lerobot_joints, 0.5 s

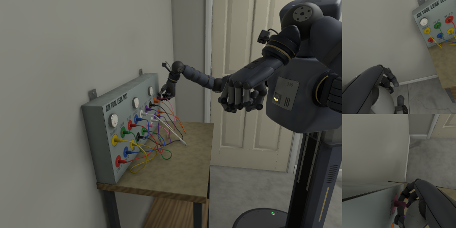R joints 43 59 -20 97 51 -98 154, 590 -460 1021, 76 25 -60, -35 -62 -70, 0, tips 14 38 104, 18 60 108, 6 46 62, -10 43 55, -22 42 51. L joints 94 68 -53 119 83 -101 46, 453 303 1189, 1 0 -100, -100 1 -1, 11, tips 18 -28 106, 17 -66 108, 6 -43 74, -10 -40 66, -22 -39 59. Torso joints 680. Base. Camera 682 735 1369, -13 -93 -35, -99 15 -5
{"right_j1.pos": 42.9, "right_j2.pos": 58.6, "right_j3.pos": -19.8, "right_j4.pos": 97.0, "right_j5.pos": 51.1, "right_j6.pos": -98.2, "right_j7.pos": 154.0, "right_grip.pos": 0, "right_thumb_x.pos": 14.5, "right_thumb_y.pos": 38.3, "right_thumb_z.pos": 103.9, "right_index_x.pos": 17.9, "right_index_y.pos": 60.5, "right_index_z.pos": 108.5, "right_middle_x.pos": 6.5, "right_middle_y.pos": 45.6, "right_middle_z.pos": 62.1, "right_ring_x.pos": -9.9, "right_ring_y.pos": 43.0, "right_ring_z.pos": 55.5, "right_little_x.pos": -21.8, "right_little_y.pos": 41.8, "right_little_z.pos": 50.6, "left_j1.pos": 93.9, "left_j2.pos": 68.0, "left_j3.pos": -52.6, "left_j4.pos": 119.2, "left_j5.pos": 82.7, "left_j6.pos": -100.7, "left_j7.pos": 46.3, "left_grip.pos": 12, "left_thumb_x.pos": 17.8, "left_thumb_y.pos": -28.5, "left_thumb_z.pos": 106.3, "left_index_x.pos": 17.4, "left_index_y.pos": -66.0, "left_index_z.pos": 107.5, "left_middle_x.pos": 6.3, "left_middle_y.pos": -43.5, "left_middle_z.pos": 73.8, "left_ring_x.pos": -9.7, "left_ring_y.pos": -40.1, "left_ring_z.pos": 66.5, "left_little_x.pos": -21.8, "left_little_y.pos": -39.5, "left_little_z.pos": 59.0, "t1.pos": 680.3, "forward.pos": 0.0, "left.pos": 0.0, "turn_left.pos": 0.0}

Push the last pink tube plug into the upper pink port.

{"right_j1.pos": 44.1, "right_j2.pos": 57.9, "right_j3.pos": -20.3, "right_j4.pos": 95.0, "right_j5.pos": 50.3, "right_j6.pos": -97.5, "right_j7.pos": 152.8, "right_grip.pos": 0, "right_thumb_x.pos": 20.8, "right_thumb_y.pos": 57.6, "right_thumb_z.pos": 95.2, "right_index_x.pos": 23.3, "right_index_y.pos": 35.3, "right_index_z.pos": 95.0, "right_middle_x.pos": 6.5, "right_middle_y.pos": 44.6, "right_middle_z.pos": 64.1, "right_ring_x.pos": -9.9, "right_ring_y.pos": 42.5, "right_ring_z.pos": 56.4, "right_little_x.pos": -21.3, "right_little_y.pos": 41.7, "right_little_z.pos": 50.7, "left_j1.pos": 93.8, "left_j2.pos": 67.4, "left_j3.pos": -52.9, "left_j4.pos": 118.7, "left_j5.pos": 82.2, "left_j6.pos": -100.6, "left_j7.pos": 46.2, "left_grip.pos": 11, "left_thumb_x.pos": 17.8, "left_thumb_y.pos": -28.6, "left_thumb_z.pos": 106.3, "left_index_x.pos": 17.4, "left_index_y.pos": -65.1, "left_index_z.pos": 107.5, "left_middle_x.pos": 6.3, "left_middle_y.pos": -43.6, "left_middle_z.pos": 74.1, "left_ring_x.pos": -9.7, "left_ring_y.pos": -40.2, "left_ring_z.pos": 66.6, "left_little_x.pos": -21.4, "left_little_y.pos": -39.6, "left_little_z.pos": 58.5, "t1.pos": 680.5, "forward.pos": 0.2, "left.pos": 0.0, "turn_left.pos": 0.0}
